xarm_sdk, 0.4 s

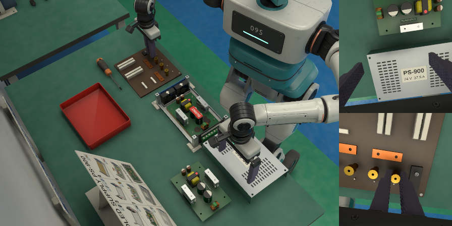R 243 -442 39, 0 0 -100, -26 -97 0, 16. L 518 192 167, 0 0 -100, -26 -97 0, 128. Base. Camera 1035 475 1267, -40 -43 -81, -65 75 -8
right.set_servo_cartesian([242.9, -441.7, 39.0, -180.0, 0.0, -15.1])
right.set_gripper_position(108)
left.set_servo_cartesian([518.5, 191.7, 167.1, -179.9, -0.1, -14.9])
left.set_gripper_position(850)
base.move(0.0, 0.0, 0.0)

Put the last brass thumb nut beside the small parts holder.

right.set_servo_cartesian([242.9, -441.7, 37.0, -179.9, 0.1, -15.1])
right.set_gripper_position(187)
left.set_servo_cartesian([518.7, 191.4, 167.2, -179.9, -0.1, -14.9])
